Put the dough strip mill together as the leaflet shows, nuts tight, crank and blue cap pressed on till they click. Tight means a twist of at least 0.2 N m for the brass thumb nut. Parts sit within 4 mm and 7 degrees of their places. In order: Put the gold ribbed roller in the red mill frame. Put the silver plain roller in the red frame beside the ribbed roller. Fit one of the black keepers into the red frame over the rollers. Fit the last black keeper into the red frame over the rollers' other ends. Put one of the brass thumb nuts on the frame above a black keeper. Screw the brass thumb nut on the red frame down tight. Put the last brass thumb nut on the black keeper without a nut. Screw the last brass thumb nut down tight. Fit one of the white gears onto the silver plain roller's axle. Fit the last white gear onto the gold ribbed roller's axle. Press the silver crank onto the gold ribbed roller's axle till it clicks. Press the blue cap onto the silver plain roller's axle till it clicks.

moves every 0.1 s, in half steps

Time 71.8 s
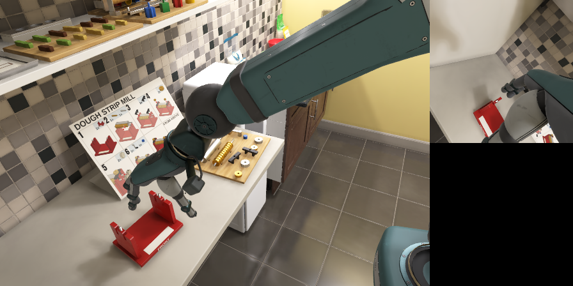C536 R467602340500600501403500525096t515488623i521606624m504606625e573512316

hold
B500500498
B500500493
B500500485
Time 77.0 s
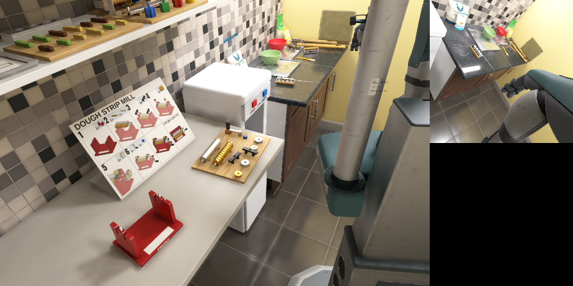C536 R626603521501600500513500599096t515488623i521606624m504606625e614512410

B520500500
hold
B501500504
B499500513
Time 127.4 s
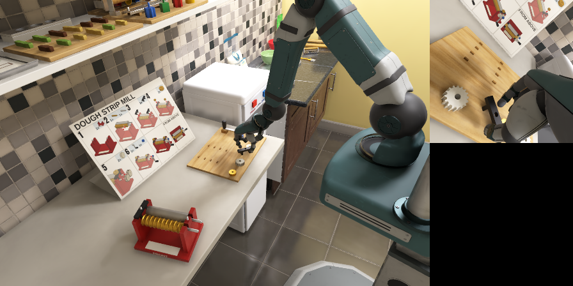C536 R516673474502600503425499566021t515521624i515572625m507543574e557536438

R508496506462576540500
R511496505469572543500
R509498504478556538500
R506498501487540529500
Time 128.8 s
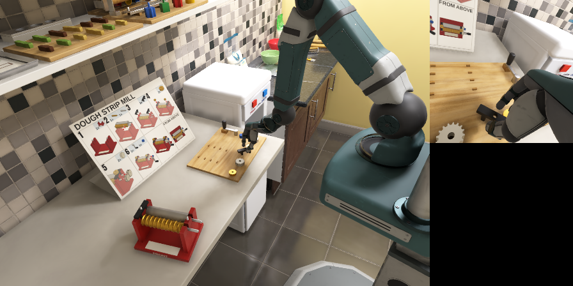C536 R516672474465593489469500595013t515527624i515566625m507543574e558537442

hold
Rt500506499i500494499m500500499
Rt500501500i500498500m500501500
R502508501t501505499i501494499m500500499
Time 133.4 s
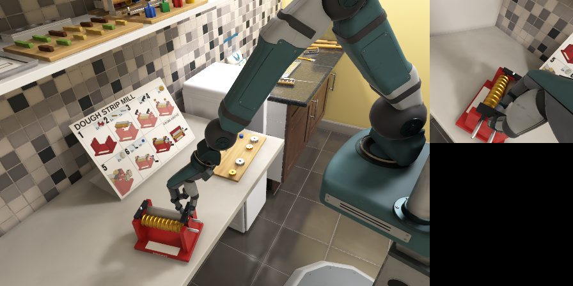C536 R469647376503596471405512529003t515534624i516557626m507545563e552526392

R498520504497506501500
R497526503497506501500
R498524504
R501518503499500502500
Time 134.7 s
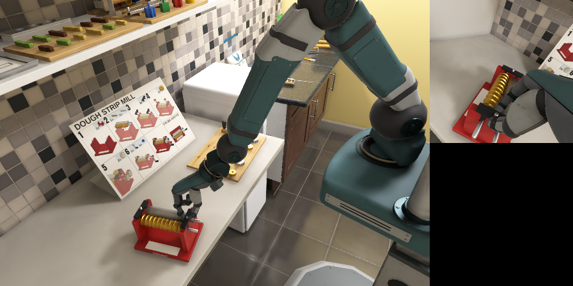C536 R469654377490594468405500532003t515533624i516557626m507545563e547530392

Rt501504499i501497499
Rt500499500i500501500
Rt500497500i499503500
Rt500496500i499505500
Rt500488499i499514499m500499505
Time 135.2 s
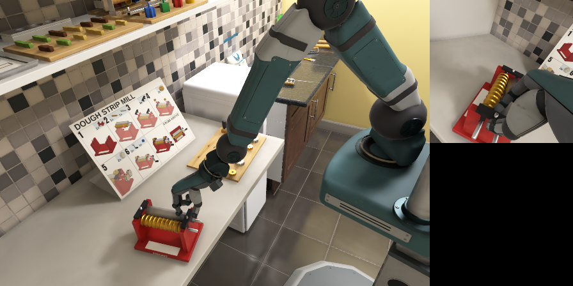C536 R468654376490594468405500532009t515529625i516561626m507545563e547530392

Rt500490499i499511499m500499504
Rt500496500m499499508
Rt500501500i500502500m499500506
Rm500500503
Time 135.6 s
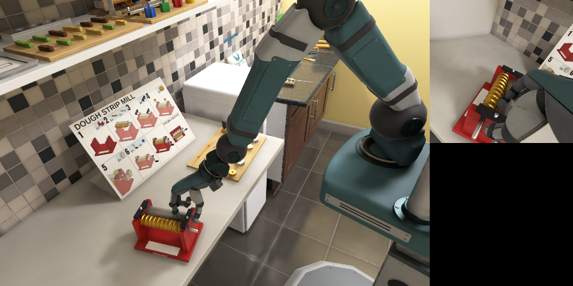C536 R469654377490594468405500532020t515522624i515571625m506543571e547530392

R500498500m500500502
R500482500m500500502
R503464503
R511462520502500501500m500500502
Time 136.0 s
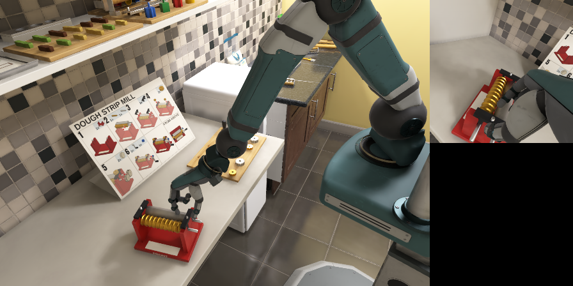C536 R469649377490594468405500532019t515523624i515571625m506543573e550527392

R519474541506500501500
R530496569512502499500
R544514592515504496500
R552522607515504496500
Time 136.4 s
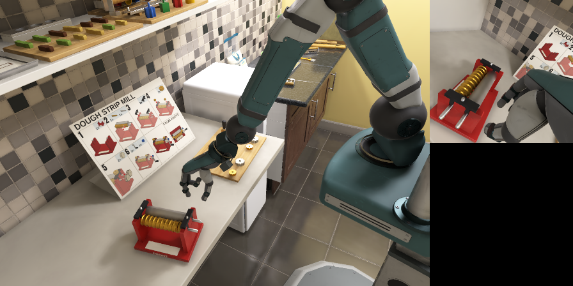C536 R475648391490596475406499533019t515523624i515571625m506543574e555524397

R555526611518506495500
R555530611516506494500
R555532611516506494500
R555534611517506492500
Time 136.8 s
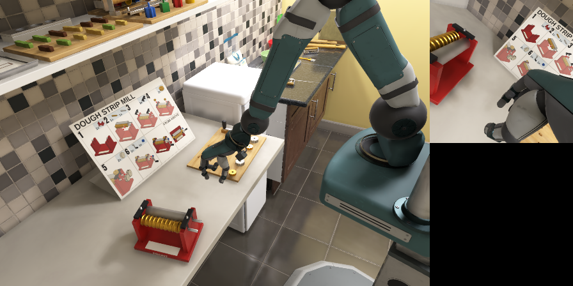C536 R488655417493599489407498538019t515523624i515571625m506543574e556524406

R555536611515508491500
R555538611515510491500
R551536606515508491500
R540538582510506493500
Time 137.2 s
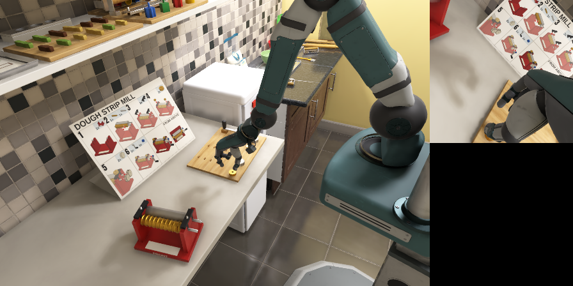C536 R499663439499600499410500543019t515523624i515571625m506543574e554527417

R526536554506504496500
R514522528503502497500
hold
hold
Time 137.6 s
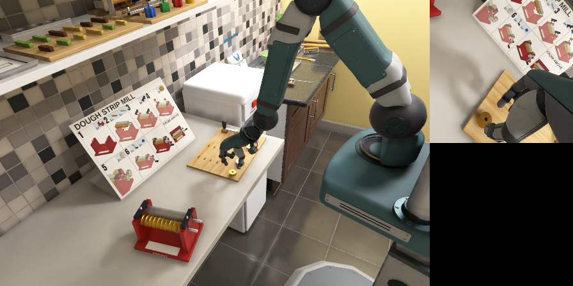C536 R502667444501600501410500544019t515523624i515571625m506543574e552530422

hold
R500522500
R500542500
R499544502
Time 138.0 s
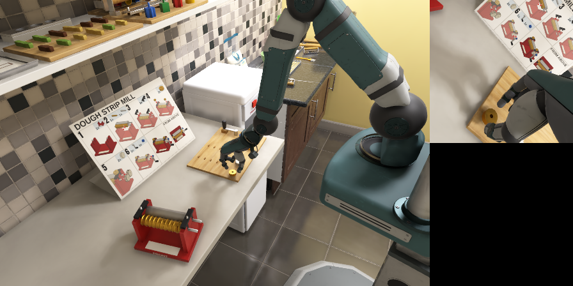C536 R502673444501600501410501544019t515523624i515571625m506543574e549534424

R500532500
R500516500
R500504500
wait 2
Rt500504500i500496500
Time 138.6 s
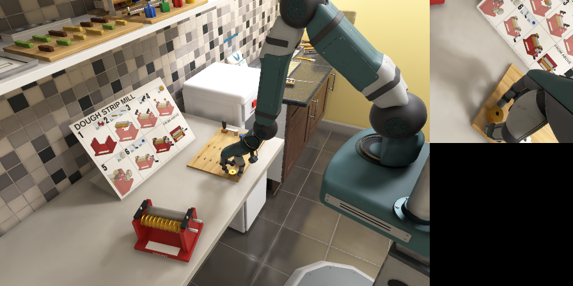C536 R502676444501600501410500544019t515523624i515571625m506543574e546537425

hold
Rt500504500i500496500
Rt500503500i500495500
Rt500503500
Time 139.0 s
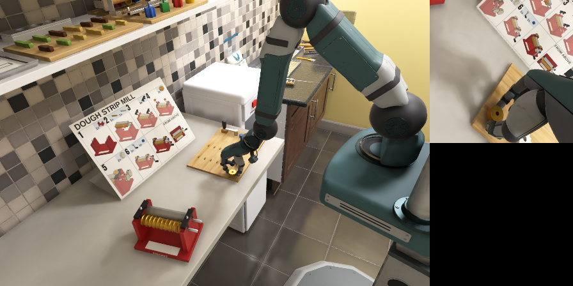C536 R502676444501600501410500544013t515527624i515566625m506543574e546537425

Rt500503500i500495500
Ri500497499
Rt500507498i501493498m500501498
Rt501512496i502488496m500500497
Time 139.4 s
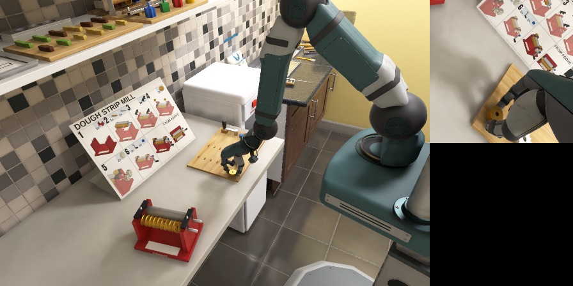C536 R502676444501600501410500544011t515528624i515564625m506543573e546537425

Rm500500497
R498488499t501513497i502487497m500500497
R497468497m500500497
R478452481500494500500m500500497
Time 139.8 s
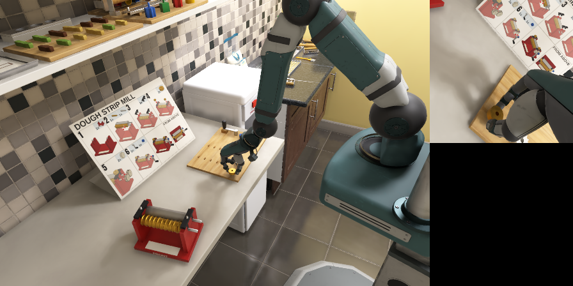C536 R502674444501600501410500544010t516529624i516564625m506544570e548535424

R446448454500484500500i502487496m500500497
R419450432500476500500
R407454420500474500500m500500497
R405456415499474502500
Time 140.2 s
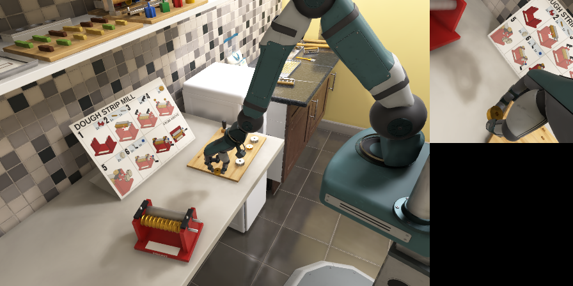C536 R489664433501600501405500532010t516529624i516564626m507544567e550530414

R403454414499476502500
R403456414499478502500i501488496m500501498
R402458411499478502500
R402462411500480500500
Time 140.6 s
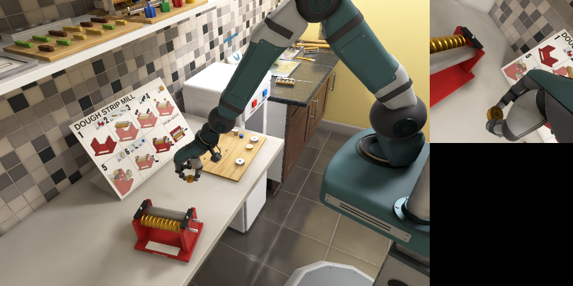C536 R465653413500600501401500513010t516529624i515564625m507544564e547530405

R400464411500480500500
R402468411499482502500
R403470410499484502500
R417482423500486500500
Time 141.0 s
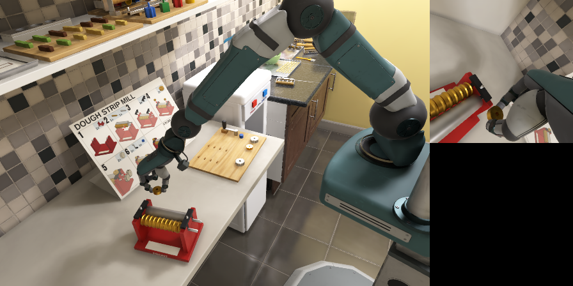C536 R444646394500600501400500499010t516529624i515564625m507545563e540536397

R442504445500490500500
R468514468
R487508485
R497500497499500502500
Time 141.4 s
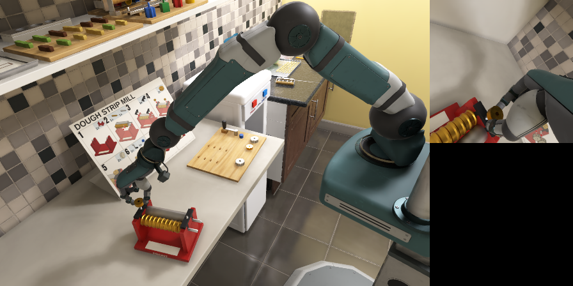C536 R435647386501600501400501494010t516529624i515564625m507545563e535542394

hold
hold
R502508501499500502500
R502514501
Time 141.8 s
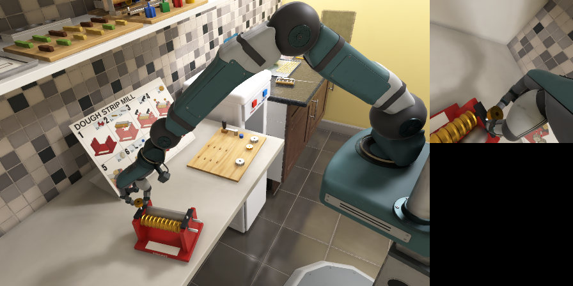C536 R435647386500600501400500494010t516529624i515564625m507545563e535542394

R500516500
R500512500
R500506500
hold
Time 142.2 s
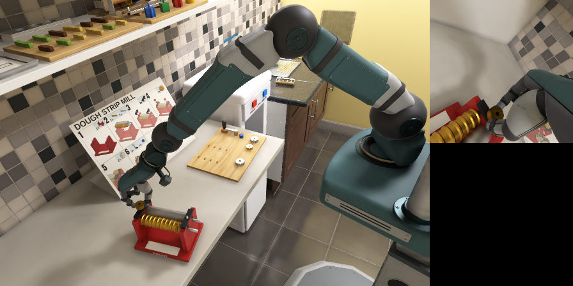C536 R435650386499600501400499494010t515529624i515564625m507545563e534543394

hold
Rt500506498i501494498
Rt500501500i500500501
Rt500498500i500502500
Rt500496500i500504500
Rt500492500i500508499m500500502
Ri500508500m500499506
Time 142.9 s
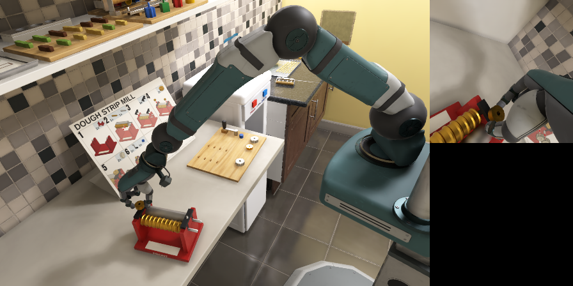C536 R435650386500600501400500494017t515524624i515569625m507545564e534543394

Ri500505500m500498507
Rm500499507
R509498519500504500500m500500505
R523494550500510500500
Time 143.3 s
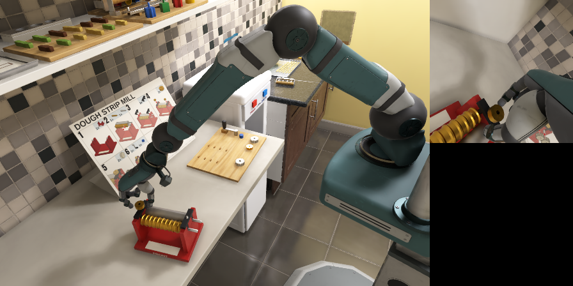C536 R436650387500600501400500495023t515520624i515574625m507543572e534543395

R537494550500510500500m500501502
R542498515498504499500
R538498480501498498500
R529500460501492498500
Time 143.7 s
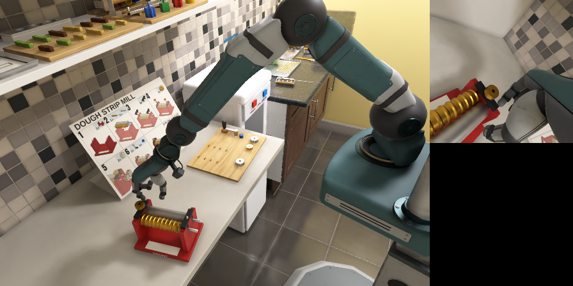C536 R443649392500600500400500499024t515520624i515574625m507544574e538538396

R514500454501492498500
R498500446498492499500i501500500
R481502450498492499500i501503501
R471504472i501505501
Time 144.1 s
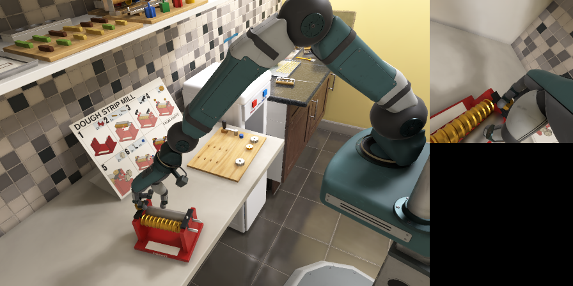C536 R445649383500600500400500494022t515520624i515570625m507544574e538538393

R471502502500500500500i500503500
R477498531500506500500i500501500
R488498545500508500500i500499500
R501500555500510500500
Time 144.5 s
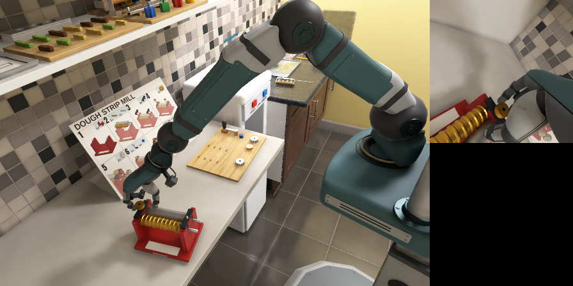C536 R440649384500600500400500495026t515520624i517578626m507544574e536540394

R517500549500508500500i498493499
R530500527i499492499
R529500498500500500500
R523500473500496500500i500500501
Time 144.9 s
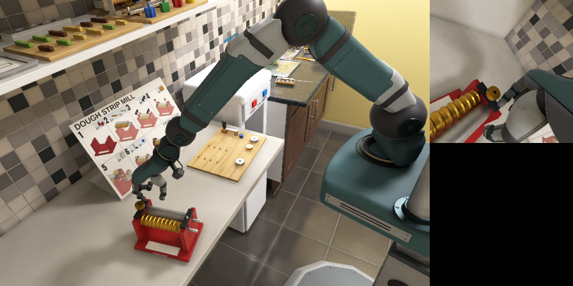C536 R444649391500600500400500499023t515520624i515572625m507544574e538538396

R515502458500492500500i500501500
R500500447500490500500
R483500451500492500500i501504500
R471502472i501506501
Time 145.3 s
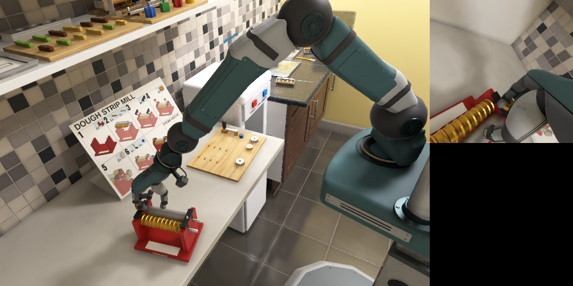C536 R444649382500600500400500493023t515520624i515572625m507544574e538538393

R472502503i500502500
R478500529500504500500
R487498547500508500500
R500500557500510500500i498499500
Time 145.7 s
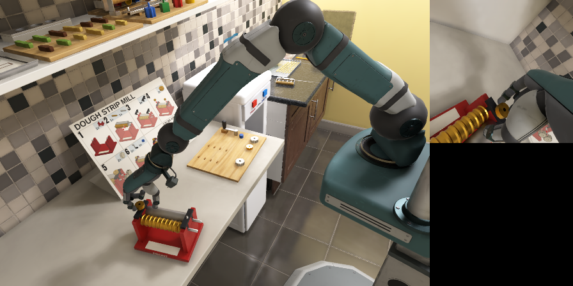C536 R440649384500600500400500494025t515520624i517576625m507544574e536540394

R518500552498510499500i498494500
R530500527i499492500
R528500497500498500500i500497500
R523500473502494501500i500499500
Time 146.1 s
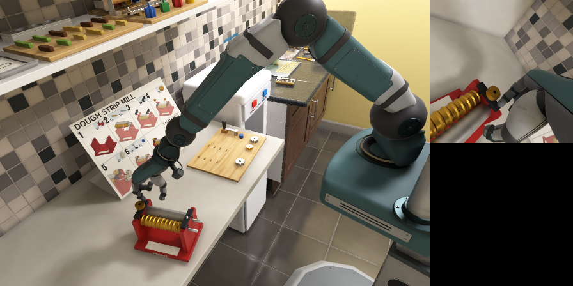C536 R444649391500600500400500499024t515520624i515572626m507544574e538538396

R515500458500492500500i500501500
R500498447500490500500i501501500
R483500451500492500500i501504500
R471502472i501506500
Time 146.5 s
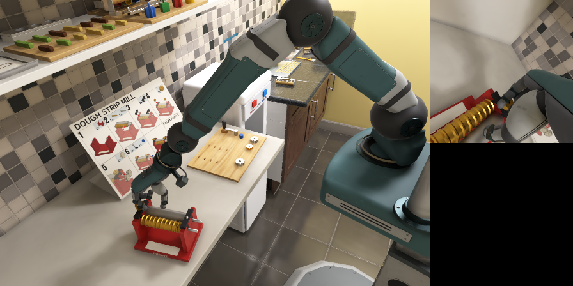C536 R445649383500600500400500493022t515520624i515570625m507544574e538538393

R472502503i500503500
R478498529500504500500i500500501
R488498545500508500500i500499500
R501502555500510500500i498498500
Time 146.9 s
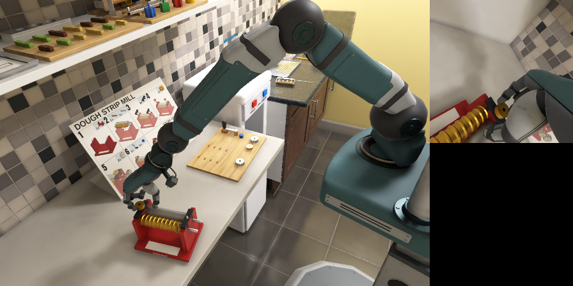C536 R439649385500600500400500495027t515520624i517579626m507544574e536540394

R516502551500508500500i498493499
R529500528i499491499
R529498498500500500500i500497500
R524500471500496500500i501500500
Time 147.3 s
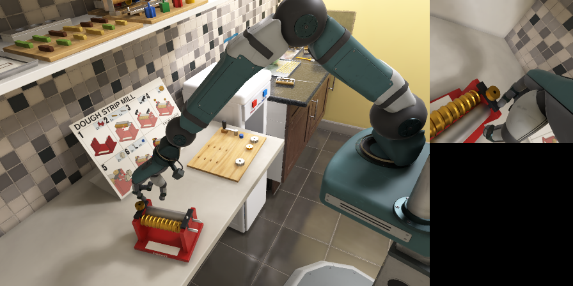C536 R444649391500600500400500498023t515520624i515572625m507544574e538538396

R515500456500492500500i500501500
R500500447500490500500
R484502453501492498500i501504501
R470502473i500506501
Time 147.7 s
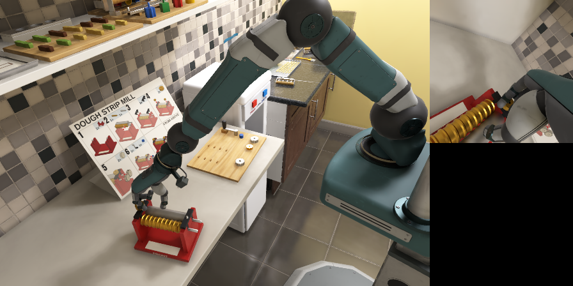C536 R445649383500600500400500493022t515520624i515570625m507544574e538538393

R471500502500502500500i500502500
R478498529499506502500
R488500545500508500500i500499500
R501500555500510500500
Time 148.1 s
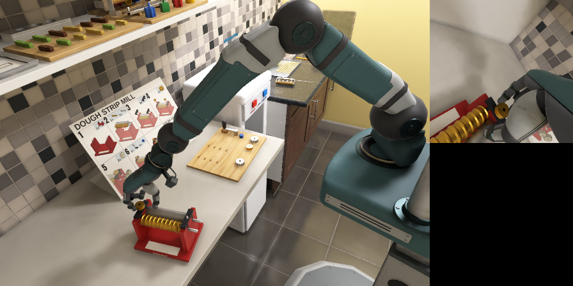C536 R439650385500600500400500495027t515520624i516579626m507544574e536541394

R518500552500508500500i498494499
R531500529500504500500i499492499
R529500498500500500500i500497500
R524500471500496500500i501500500
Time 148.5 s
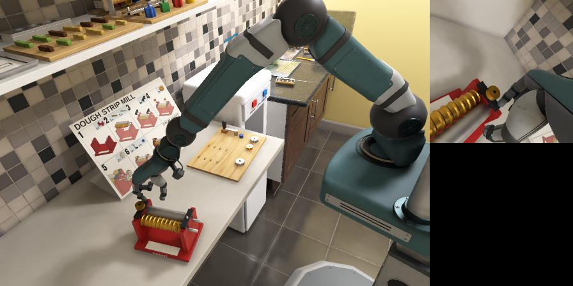C536 R444650391500600500400500499024t515520624i515573625m507544574e538538396

R514500456500492500500i500501500
R500500447500490500500
R484500453500492500500
R470502473i500505501
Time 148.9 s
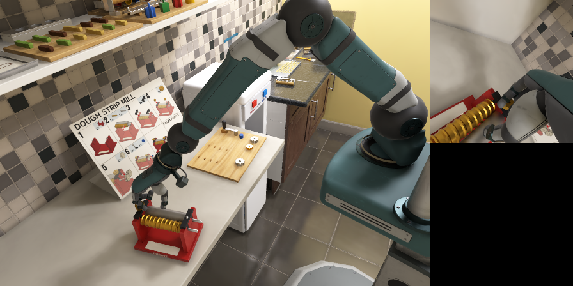C536 R445649382500600500400500493023t515520624i515572625m507544574e538538393

R470500504500500500500
R478500529500504500500i501500500
R488500545500508500500i500499500
R500500557500510500500
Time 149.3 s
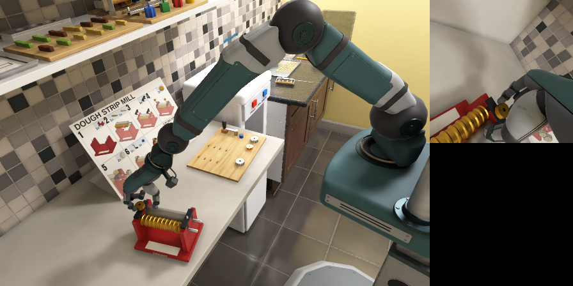C536 R439650385500600500400500495027t515520624i517579626m507544574e536541394

R518500552500508500500i498494499
R531500527i499492499
R530500496500500500500i500498500
R523500473500496500500
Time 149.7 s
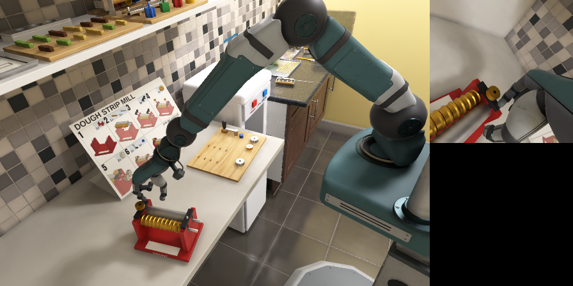C536 R444650391500600500400500498024t515520624i515572625m507544574e538538396

R513500457500492500500
R500500447500490500500i501501500
R484500453501492498500
R470502473i500505501
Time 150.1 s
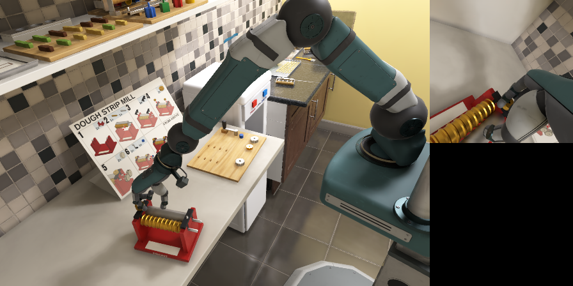C536 R445650382500600500400500493023t515520624i515572625m507544574e538538393

R471500502500500500500i500502500
R478498529499506502500
R485500533
R493500525500504500500i498499500
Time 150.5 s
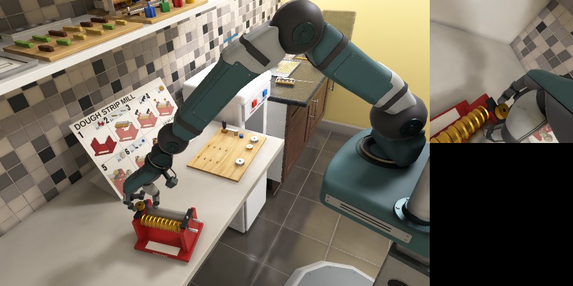C536 R439650384500600500400500495026t515520624i517577626m507544574e536541394

Ri498496500
Ri498494499
Ri499492499
Ri500491499
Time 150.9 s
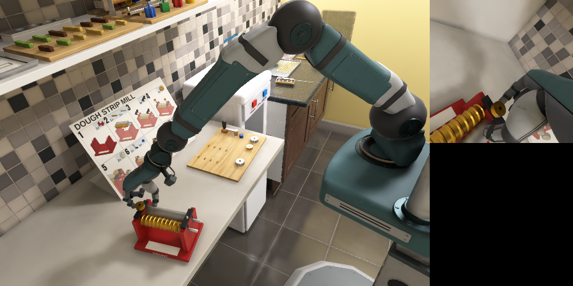C536 R439650386500600500400500495026t515520624i514578626m507544574e535541394

Ri501491499
R505500504i501490499
Ri501489499
R508500512500502500500i501489499
